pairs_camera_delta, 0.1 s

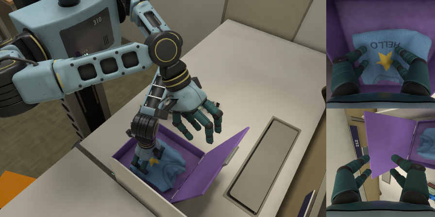R 95 56 560, 45 81 39, -64 -2 77, 45, tips 19 -31 131, 19 31 131, -19 30 131, -19 -30 131. L -52 194 854, 0 64 77, 63 -60 50, 59, tips 19 38 131, 19 -37 131, -19 -37 131, -19 37 131. Base. Camera 1563, 0 -64 -77

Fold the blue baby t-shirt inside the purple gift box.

R: position x=+0 y=+0 z=+0 grip=+1 thumb thumb_x=+0 thumb_y=+0 thumb_z=+0 index index_x=+0 index_y=+0 index_z=+0 middle middle_x=+0 middle_y=+0 middle_z=+0 ring ring_x=+0 ring_y=+0 ring_z=+0 | L: position x=+0 y=+4 z=+4 rotation rx=-0.1 ry=+0.0 rz=+0.0 grip=+1 thumb thumb_x=+0 thumb_y=-1 thumb_z=+0 index index_x=+0 index_y=+0 index_z=+0 middle middle_x=+0 middle_y=+0 middle_z=+0 ring ring_x=+0 ring_y=+0 ring_z=+0 | base forward=+0 left=+0 turn_left=+0.0
